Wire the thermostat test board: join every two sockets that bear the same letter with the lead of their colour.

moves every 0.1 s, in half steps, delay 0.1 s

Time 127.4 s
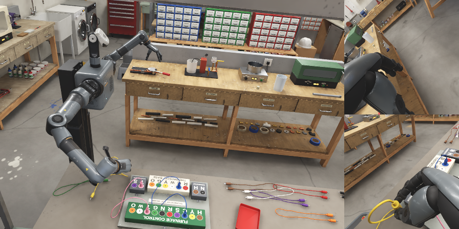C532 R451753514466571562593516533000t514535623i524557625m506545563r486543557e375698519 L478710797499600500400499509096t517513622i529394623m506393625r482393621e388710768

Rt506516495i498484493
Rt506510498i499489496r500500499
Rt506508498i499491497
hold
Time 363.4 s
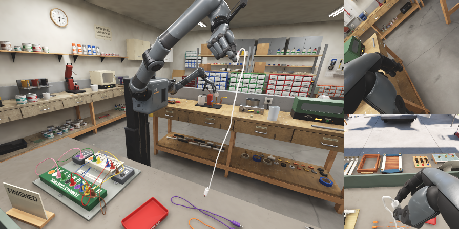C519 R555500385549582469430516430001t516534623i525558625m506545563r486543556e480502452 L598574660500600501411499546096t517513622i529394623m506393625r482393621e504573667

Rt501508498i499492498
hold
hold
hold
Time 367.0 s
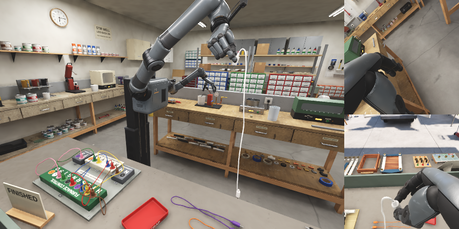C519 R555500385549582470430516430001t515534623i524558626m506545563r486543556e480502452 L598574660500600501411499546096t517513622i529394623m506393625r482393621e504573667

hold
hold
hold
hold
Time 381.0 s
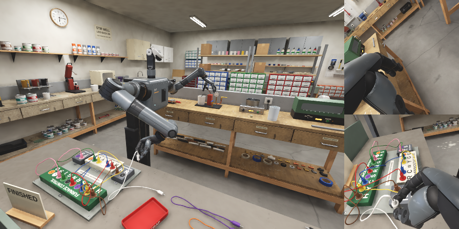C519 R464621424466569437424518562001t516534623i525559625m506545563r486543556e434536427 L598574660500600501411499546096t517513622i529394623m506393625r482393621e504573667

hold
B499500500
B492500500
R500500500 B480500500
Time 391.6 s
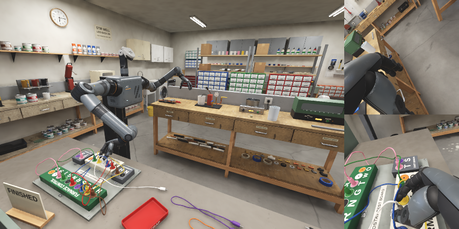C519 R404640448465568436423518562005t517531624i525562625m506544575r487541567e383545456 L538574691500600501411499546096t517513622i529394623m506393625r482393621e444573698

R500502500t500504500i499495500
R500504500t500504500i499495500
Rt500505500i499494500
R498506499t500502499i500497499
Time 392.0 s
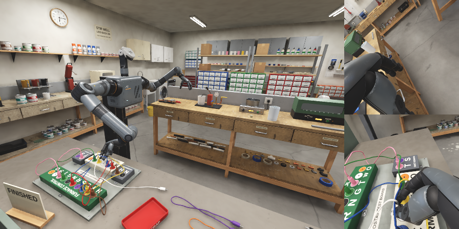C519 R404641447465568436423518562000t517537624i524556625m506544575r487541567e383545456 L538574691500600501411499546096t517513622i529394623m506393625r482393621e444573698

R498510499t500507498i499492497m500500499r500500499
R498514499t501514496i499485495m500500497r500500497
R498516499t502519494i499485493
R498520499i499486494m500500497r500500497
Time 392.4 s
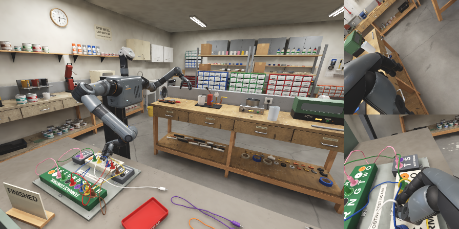C519 R404642447465568436423518561000t517535624i524551625m506544574r487541566e383546456 L538574691500600501411499546096t517513622i529394623m506393625r482393621e444573698

R499524498m500500497r500500497
R497528497m500500497r500500497
R499502496502500501500
R499500496m500500497r500500497
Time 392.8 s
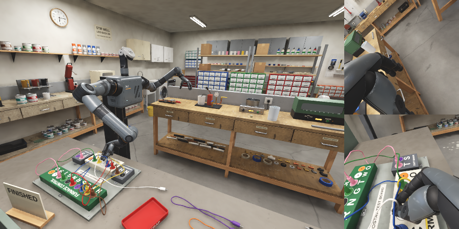C519 R404642448465567435423519561000t519537624i524551625m506544570r487541562e384547456 L538574692500600500411500546096t517513622i529394623m506393625r482393621e443573698

R499502498502500499500t500518494m500500497
Rm500500497r500501497
Rm500500497
R499504502m500500497r500501498
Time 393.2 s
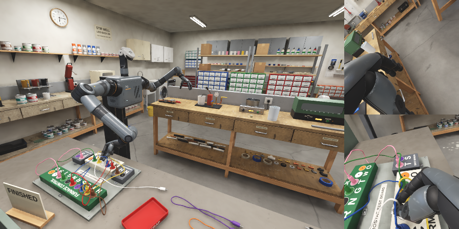C519 R404642447465568436423519561000t517538624i524552625m506544567r487541559e383546456 L538574691500600501411499546096t517513622i529394623m506393625r482393621e444573698

Rm500501498r500501498
R498508501
R497512503502500501500
R499516504
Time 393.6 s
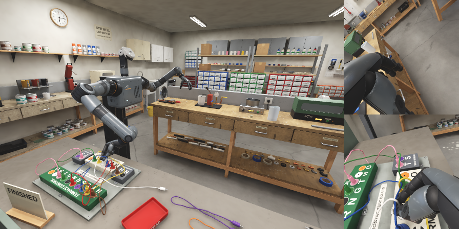C519 R404642447465568436423519561000t517538624i524552625m506545564r486542556e383546456 L538574691500600501411499546096t517513622i529394623m506393625r482393621e444573698

R499520502
R498524499
R498526499
R499528502
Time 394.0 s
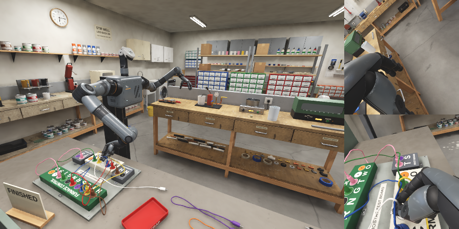C519 R404643447465568435423519562000t519538624i524552625m506545564r486542556e384547456 L538574692500600500411499546096t517513622i529394623m506393625r482393621e444573698

R499532502
R502502494500500500500
R502502494
R502506494502500501500
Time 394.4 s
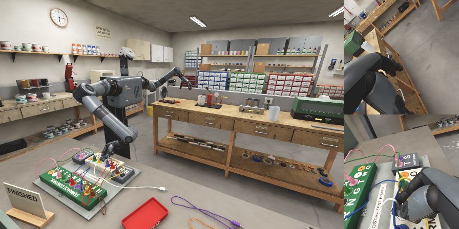C519 R404643447465567435423519561000t519537624i524551625m506545564r486542556e384547456 L538574692500600500411500546096t517513622i529394623m506393625r482393621e443573698

hold
hold
hold
R501502498500500500500
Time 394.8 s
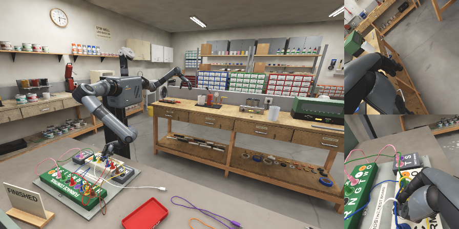C519 R404643447464567435423519561000t518539624i524551625m506545564r486542556e384547456 L538574691500600501411499546096t517513622i529394623m506393625r482393621e444573698

hold
hold
hold
R500500500
hold
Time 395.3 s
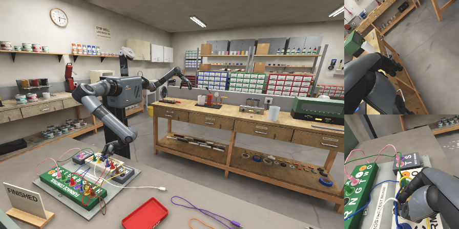C519 R404643446464567435423520561000t517539624i524551625m506545564r486542556e384547456 L538574691500600501411499546096t517513622i529394623m506393625r482393621e444573698

hold
hold
hold
R500500500
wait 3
Rt502514495i499487494r500500501
Rt501506498i500496498m500499504r500499504
Rt501495499i501508500m500498507r500499505
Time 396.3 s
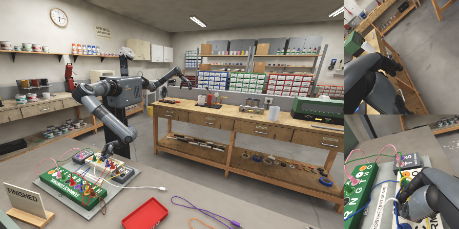C519 R404643446465567435423520561000t517540624i524551625m506545564r486542557e384547456 L538574691500600501411499546096t517513622i529394623m506393625r482393621e444573698

Rt500489500i501513500m500500507r500497507
Rt500488500i501513500m500500506r500498507
Rt499489500i501512500m500500505r500499505
Rt500492500i501508500r500501503
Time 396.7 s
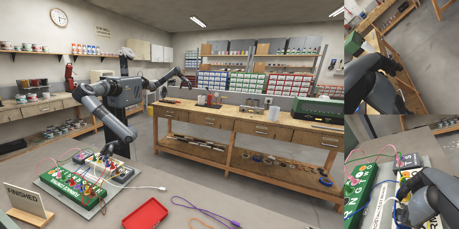C519 R404643446464567435423519561006t517531623i525562624m506544572r487539565e384547456 L538574691500600501411499546096t517513622i529394623m506393625r482393621e444573698

Rt500494500i501506500m500500502
Rt500497500i500507500
Rt501505500i500498500m500500499r500500499
R503492505t501510499i499492499m500500497r500500497
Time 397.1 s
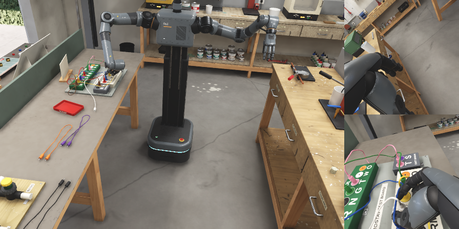C534 R387745737427567512532519593010t517529623i525567624m506544575r487540567e390649759 L663676693500600501513499599096t517513622i529394623m506393625r482393621e638676785

R525478496501500498500t501513497i499488497
R538456493502504494500m500500497r500500497
R535432483508514486500t499492502i500505502m500500503r500500502
R520428473515526476500m500500503
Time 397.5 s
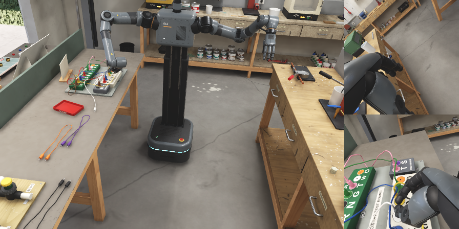C534 R393738736429569514535517592000t518541620i524556621m506544572r487540564e390647760 L663676693501600501513499599096t517513622i529394623m506393625r482393621e638676784

R505454464519538464500
R493482460519544457500
R485494459513546452500
R486496462504546451500
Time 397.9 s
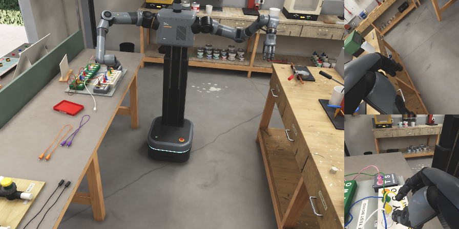C534 R395730729457581540560492580008t517529624i525564625m506544575r487540566e390647759 L663676693500600501513499599096t517513622i529394623m506393625r482393621e638676785

R489494464497546450500
R488496469490546453500
R488496469481546456500
R489498472474544458500
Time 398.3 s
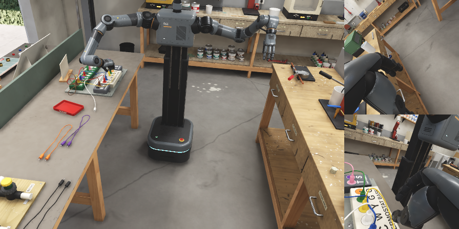C534 R394729722504590544576468556008t517529624i525564625m506544575r487540566e391653757 L663676693500600501513499599096t517513622i529394623m506393625r482393621e638676784

R488500473469544462500
R491502476462546467500
R492502477456546475500
R497502478454546481500
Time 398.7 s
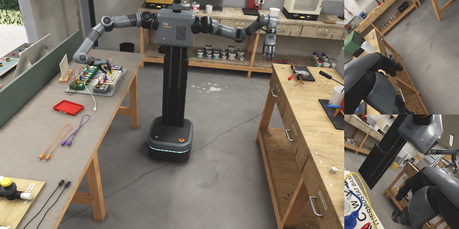C534 R393729715540591514582458539008t517529624i525564625m506544575r487540566e389657762 L663676693500600501513499599096t517513622i529394623m506393625r482393621e638676785

R498502476451546489500
R500504477449546495500
R502504477450546503500
R504506478453544510500
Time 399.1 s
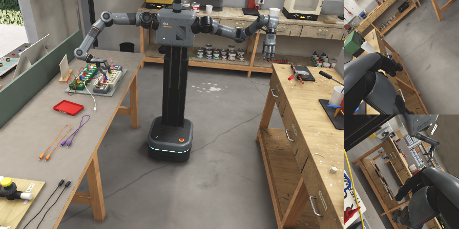C534 R393729708543584468590463524009t517529624i525564625m506544575r487540566e386653776 L663676693500600501513499599096t517513622i529394623m506393625r482393621e638676784

R504506481459538515500
R505506484469532514500
R505504486476524512500
R503504492484516508500
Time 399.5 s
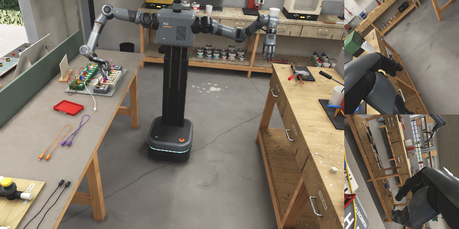C534 R392729702523574437597476507009t517529624i525564625m506544575r487540566e387643787 L663676693501600501513499599096t517513622i529394623m506393625r482393621e638676784

hold
R502502501499502502500
hold
hold
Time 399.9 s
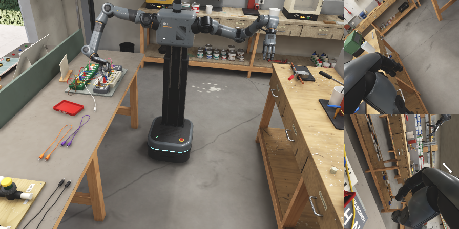C534 R392730702518572433598479503009t517529624i525564625m506544575r487540566e387640789 L663676693501600501513499599096t517513622i529394623m506393625r482393621e638676785

hold
hold
R501498498
hold
R501500498
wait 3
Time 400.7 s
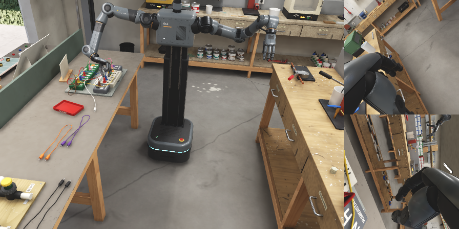C534 R393730701518572433598479504009t517529624i525564625m506544575r487540566e387640789 L663676693500600501513499599096t517513622i529394623m506393625r482393621e638676785

B505500500
B516500500
B530500500
B542500500
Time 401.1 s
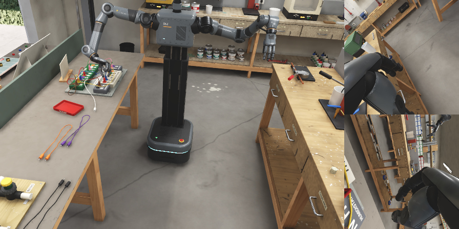C534 R392729698518571432598479504009t517529624i525564625m506544575r487540566e387640786 L663675691500600500513500599096t517513622i529394623m506393625r482393621e638676782

B552500501
B559500501
B563500501
B563500500
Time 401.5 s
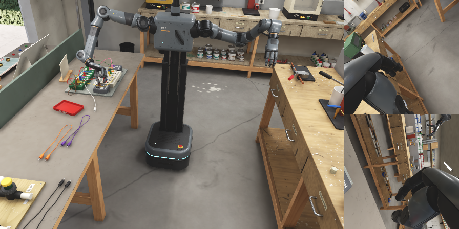C534 R389730674518572433598479504009t517529624i525564625m506544575r487540566e384640765 L659676666501600501513499599096t517513622i529394623m506393625r482393621e635676761

B560500500
B555500500
B547500500
B537500500
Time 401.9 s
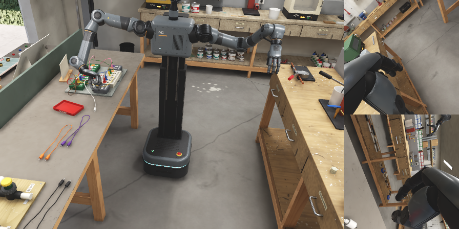C534 R386730649518572433598479504009t517529624i525564625m506544575r487540566e381640739 L656676641501600501513499599096t517513622i529394623m506393625r482393621e631676735

B524500500
B510500500
hold
hold
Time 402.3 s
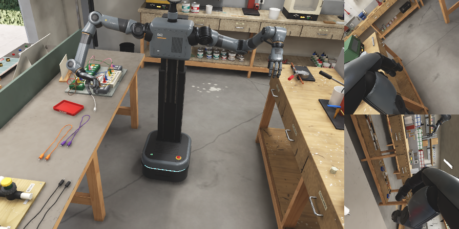C534 R385730640518572433598479504009t517529624i525564625m506544575r487540566e379640728 L655676632501600501513499599096t517513622i529394623m506393625r482393621e630675724

hold
hold
R499502494500500500500
hold
